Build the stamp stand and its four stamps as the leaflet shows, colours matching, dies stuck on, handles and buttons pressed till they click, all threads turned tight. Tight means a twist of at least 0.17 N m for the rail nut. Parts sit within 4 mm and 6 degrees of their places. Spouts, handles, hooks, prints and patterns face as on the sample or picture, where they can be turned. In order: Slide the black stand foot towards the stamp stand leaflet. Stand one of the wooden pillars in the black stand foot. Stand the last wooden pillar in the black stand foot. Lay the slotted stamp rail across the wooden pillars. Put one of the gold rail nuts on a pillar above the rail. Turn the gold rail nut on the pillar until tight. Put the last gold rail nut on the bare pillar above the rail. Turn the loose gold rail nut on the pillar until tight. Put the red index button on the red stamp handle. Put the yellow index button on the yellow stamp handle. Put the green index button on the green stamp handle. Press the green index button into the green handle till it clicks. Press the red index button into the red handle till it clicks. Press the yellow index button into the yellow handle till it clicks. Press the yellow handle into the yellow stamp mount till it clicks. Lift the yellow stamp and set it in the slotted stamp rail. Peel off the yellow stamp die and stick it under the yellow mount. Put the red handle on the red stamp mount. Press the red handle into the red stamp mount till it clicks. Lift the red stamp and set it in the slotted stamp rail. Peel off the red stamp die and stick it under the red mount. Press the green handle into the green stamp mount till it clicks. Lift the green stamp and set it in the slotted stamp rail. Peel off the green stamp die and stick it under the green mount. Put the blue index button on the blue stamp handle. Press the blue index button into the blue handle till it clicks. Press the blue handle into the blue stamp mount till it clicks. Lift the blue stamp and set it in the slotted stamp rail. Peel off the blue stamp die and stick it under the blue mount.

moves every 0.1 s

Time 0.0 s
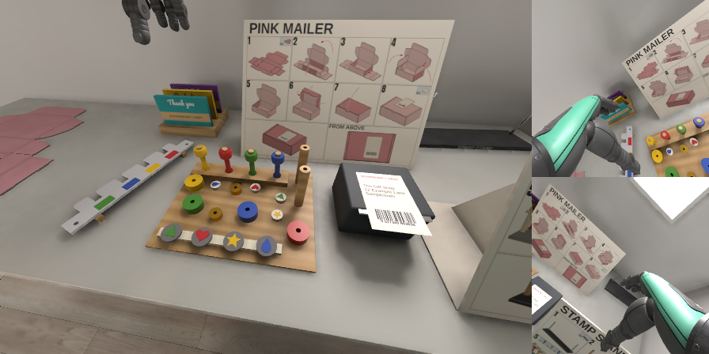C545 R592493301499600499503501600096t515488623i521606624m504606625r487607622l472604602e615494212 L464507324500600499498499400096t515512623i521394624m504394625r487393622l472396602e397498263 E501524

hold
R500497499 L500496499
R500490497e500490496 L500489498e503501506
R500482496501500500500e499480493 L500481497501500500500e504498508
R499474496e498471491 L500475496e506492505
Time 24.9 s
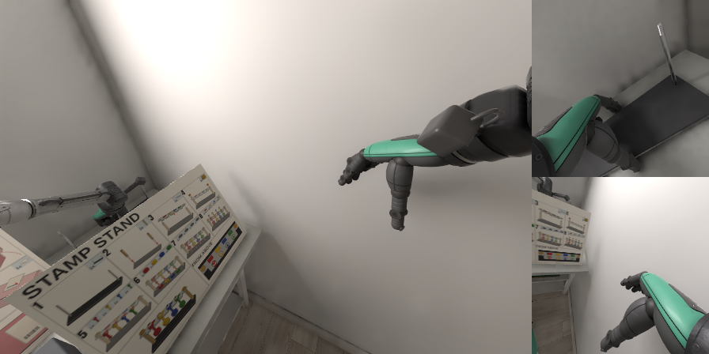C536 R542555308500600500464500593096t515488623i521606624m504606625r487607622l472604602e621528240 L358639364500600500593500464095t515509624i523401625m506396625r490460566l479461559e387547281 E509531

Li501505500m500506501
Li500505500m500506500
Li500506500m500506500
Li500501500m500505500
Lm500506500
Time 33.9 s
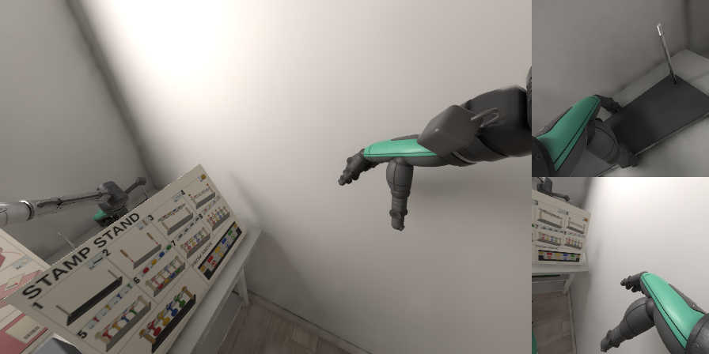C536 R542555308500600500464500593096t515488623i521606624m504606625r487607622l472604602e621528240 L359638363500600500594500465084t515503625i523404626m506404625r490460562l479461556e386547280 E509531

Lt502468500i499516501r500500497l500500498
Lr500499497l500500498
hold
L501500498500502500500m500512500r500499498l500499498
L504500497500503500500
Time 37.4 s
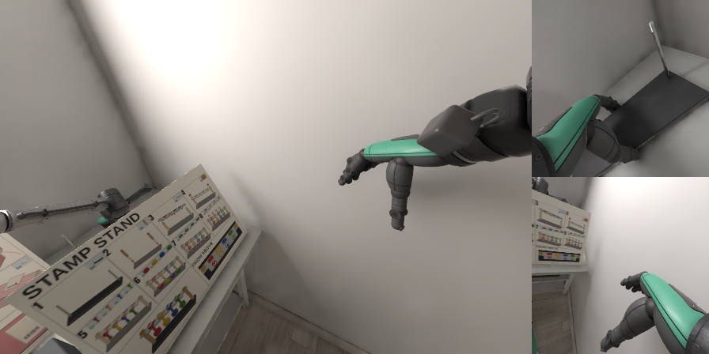C536 R542555308500600500464500593096t515488623i521606624m504606625r487607622l472604602e621528240 L368638358500600500588500452084t520497625i523397624m505398625r490457556l478458551e381545273 E509531

L499499500500491500500t500480500i500516503m500514501
L499499500500492500500t501492500i499504501m500504500
Lt503499500i499497499m499498500
Lt504499500i499496499m499498500
Lt503500501i499497500m499498500
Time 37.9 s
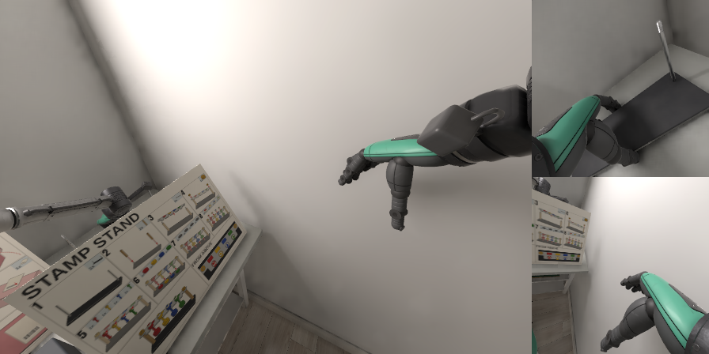C536 R542555308500600500464500593096t515488623i521606624m504606625r487607622l472604602e621528240 L367638358500600500591500459089t519500625i523395624m506397625r490457556l478458551e382545275 E509531

Lt502500501i499497500m499497500
Lt501506500i500496499m500496500r500501501l500501501
L500500501t498511497i500498499m500498500r501503503l500502504
Lt497510497i501500500m501499500r500502506l500501503
Lt497506498i501502501l501501505
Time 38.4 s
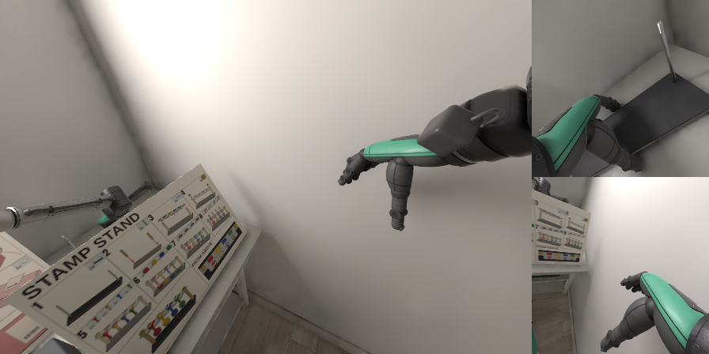C536 R542555308500600500464500593096t515488623i521606624m504606625r487607622l472604602e621528240 L367638358500600500591500460096t517511623i523392623m506393625r490460561l478460555e382545275 E509531

Lt498502500r500500503l501501504
Lr500500502l501501504
Lt499500500r500500502
Lr500500502
Lr500500502
Lr500500502
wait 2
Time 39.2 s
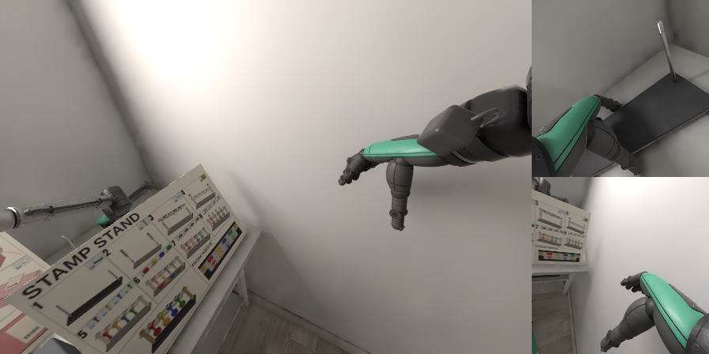C536 R542555308500600500464500593096t515488623i521606624m504606625r487607622l472604602e621528240 L367638358500600500591500460096t515512623i524394624m506393625r490460566l479461559e382545275 E509531

hold
hold
L500493500e499495499
L500485499e496492495
L500473499e493489491
L501463498
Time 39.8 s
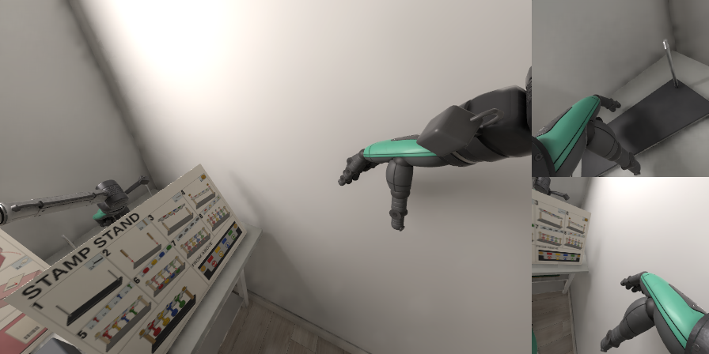C536 R542555308500600500464500593096t515488623i521606624m504606625r487607622l472604602e621528240 L367630358500600500591500460096t515512623i524394624m506393625r490460566l479461559e380542273 E509531

L503452498
L504447497
L504444497
L504444497
L504444497
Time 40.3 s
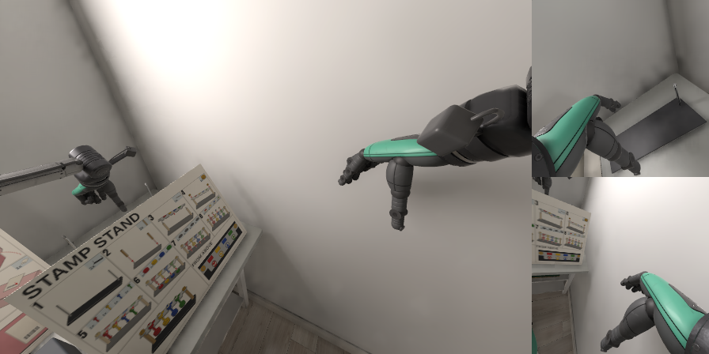C536 R542555308500600500464500593096t515488623i521606624m504606625r487607622l472604602e621528240 L369602357500600500591500460096t515512623i524394624m506393625r490460566l479461559e375537264 E509531

L504445497
L505446496
L508448495
L512452493500502500500
L517458491500503500500
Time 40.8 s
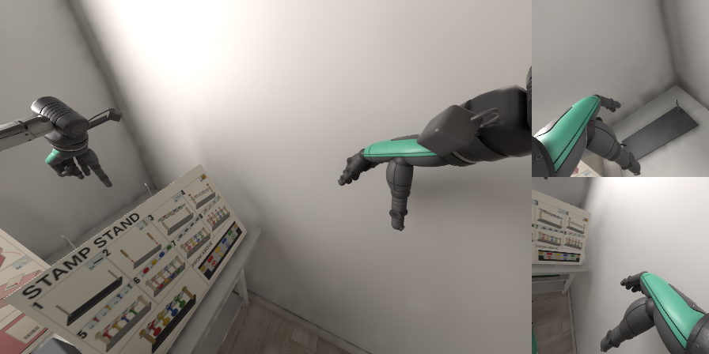C536 R542555308500600500464500593096t515488623i521606624m504606625r487607622l472604602e621528240 L373575354500600501591500458096t515512623i524394624m506393625r490460566l479461559e374534261 E509531

L524465487500504500500
L530470484499505500500
L536476481499505500500
L540482480500506500500
L539488480500506500500
